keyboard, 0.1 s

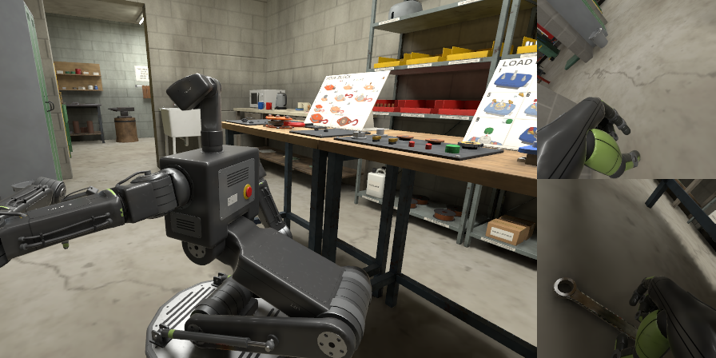R 45 969 1286, 1 100 1, 23 -1 97, 28, tips 16 17 106, 16 77 108, 6 44 74, -10 40 66, -21 39 59. L -630 433 831, 0 100 1, 61 1 -79, 15, tips 15 -26 125, 15 -67 125, 7 -44 74, -10 -41 66, -21 -39 60. Base. Camera 996, 0 26 96, 100 -1 0

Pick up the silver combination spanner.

R> x1 L> x1
